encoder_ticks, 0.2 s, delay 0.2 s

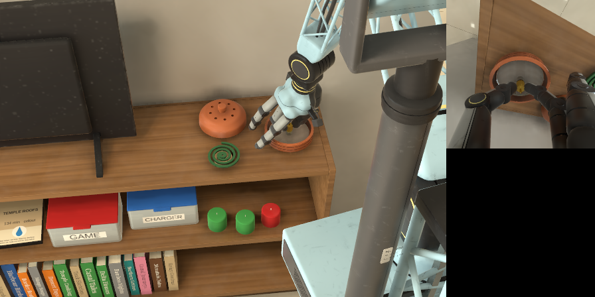R joints 6 50 6 115 -32 1 -67, 696 -1 49, 24 5 -97, -10 99 3, 12, tips 0 -19 175, 30 103 173, 0 17 178, -30 94 176. Torso joints 465. Base. Camera -493 528 1358, 65 -19 -73, -30 -95 -2
2120,2619,2113,3358,1683,2063,1286,12,0,-19,175,30,103,173,0,17,178,-30,94,176,465,0,0,2048

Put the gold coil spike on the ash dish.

2117,2623,2109,3357,1683,2059,1287,0,0,-10,172,30,108,170,0,3,172,-30,94,176,465,0,0,2048
